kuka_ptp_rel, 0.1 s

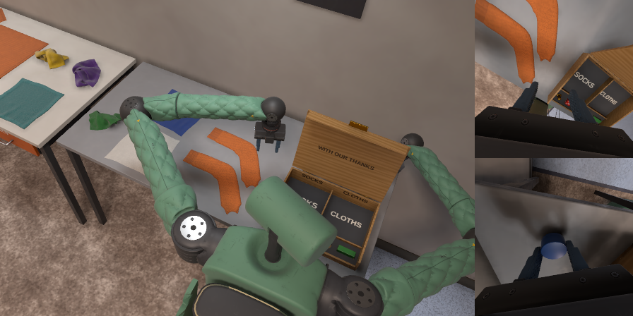R joints 80 44 -88 81 -79 79 -76, 886 -261 836, -11 29 -95, -94 -35 0, 46. L joints 96 55 -81 129 -79 98 -85, 580 199 1080, 0 0 -100, 34 -94 0, 60. Torso joints 623. Base. Camera -404 -72 2258, 58 23 -78, 42 -91 4

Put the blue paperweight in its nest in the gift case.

R: PTP_REL {A1 0.82, A2 0.60, A3 0.46, A4 0.36, A5 0.45, A6 1.13, A7 0.02}
R: GRIP(40.5)
